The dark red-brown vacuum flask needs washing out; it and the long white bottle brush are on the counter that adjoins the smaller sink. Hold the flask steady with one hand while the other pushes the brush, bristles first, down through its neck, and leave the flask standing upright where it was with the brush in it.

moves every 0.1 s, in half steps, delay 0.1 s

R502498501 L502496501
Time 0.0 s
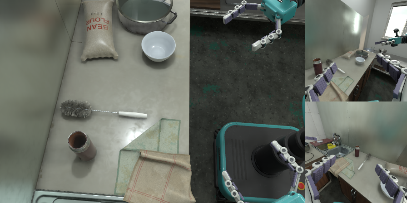C565 R566643370417529452455517588116e670548380 L560645283455507589583467545116e633563257

R502502501e496506502 L502502501
R502516501e497520500 L502516501e498522499
R503534502e497538500 L503536502e498540499
R503548502e494552501 L503548502e498552499
R502548501e499554502 L502548501e500554500
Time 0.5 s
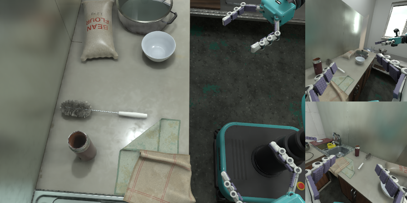C565 R566645370417529452455517588116e670550380 L560648283455507589583467545116e633566256

R503538500e500542500 L503536500e500542500
hold
hold
R503498502
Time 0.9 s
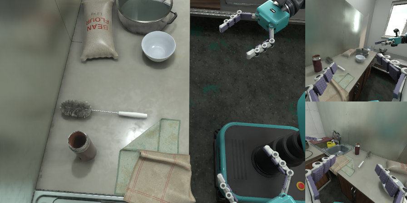C565 R566653370417529452455517588116e670557380 L560655283455507589583467545116e634573257

hold
hold
hold
R489506495506494502500 L492502504497498500500
R473516486514486505496 L478506506497496500500
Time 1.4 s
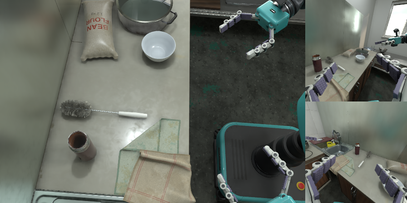C565 R566653370417529452455517588116e670557380 L560655283455507589583467545116e633573256

R455530477524476508500 L461512509496494499500
R440538474530470509490 L450516511496494499500
R435542470533466509500 L445518512496492499500
R436542469535466510492 L443518511494492501500
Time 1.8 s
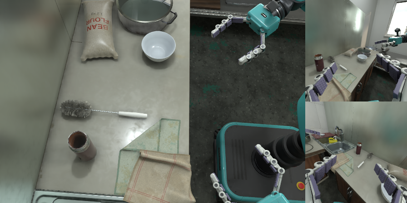C565 R560657367421532447446506584107e661560383 L555657284453509588582468548116e631574257

R439540468535466510500 L445518512493490500500
R439540471535466510491 L445520512493490500500
R441540472535466510500 L445520512494490498500
R443542473535466510491 L443520511494490498500
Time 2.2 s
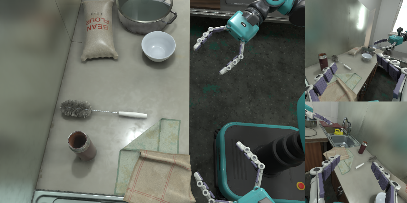C565 R549664361431539439431487571092e649564384 L545661286448512585580470553116e627576259

R444540475536466511500 L443520511494490498500
R446540476536466511491 L443520511493490500500
R448538477536466511500 L445520512493490500500
R448538477535466510493 L445520512493490500500
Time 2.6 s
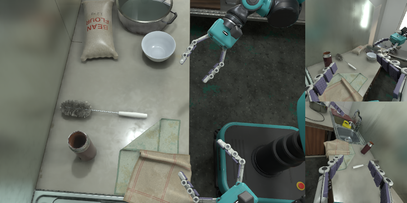C565 R539671357440548436420470551075e640568384 L535665288444515582576471558116e623579260

R450538477535466510500 L445520512493490500500
R452536478535466510494 L445522512493488500500
R455536480535466510500 L445520512491488499500
R456536483536466511500 L445522512491488499500
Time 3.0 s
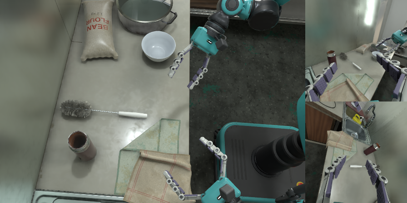C565 R530678353450558435414457527062e632573383 L526668290440519578573473563116e619582262

R457536484536466511500 L446522510491488499500
R458536482536466511500 L445522512493488500500
R460534484535466510500 L446522510493488500500
R462534485535466510497 L445522512493490500500
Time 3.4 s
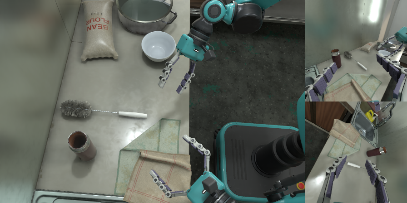C565 R523685350459568440414449500062e626578381 L516673291435523573569476569116e615584265

R462532488535466510500 L447522511491488499500
R463532486536466511500 L446524513491488499500
R465532487536466511500 L446524513491488499500
R468532489536466511500 L446524513491488499500
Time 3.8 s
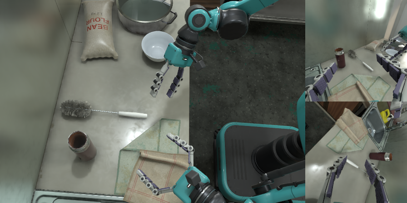C565 R516691348466578447420447473059e620583378 L507677293431526567564478574116e612587268

R470530491535466510500 L446524510491486499500
R471530492535466510500 L447524511491486499500
R471528492535466510500 L447524511491486499500
R473530493536466511500 L447526511490486500500
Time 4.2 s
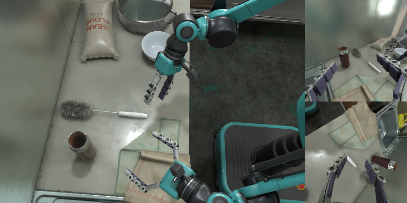C565 R510697346471586457431451447059e616587374 L497682295427530561558481579116e608591271

R475528494535466513500 L447528511488486499500
R476528495535466513500 L447528511488484499500
R479526495533466512500 L449528513488484499500
R478526496536466511500 L449528513488484499500
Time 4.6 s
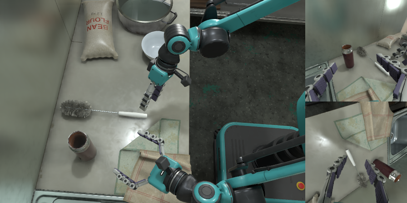C565 R506702345473591470446460426059e612592370 L488687297423534554552486584116e604594274

R481526496536466511500 L451528514488484499500
R481526499536466511500 L449530513488482499500
R484524498535466510500 L452532512488482499500
R486524502535466510500 L453532510487482498500
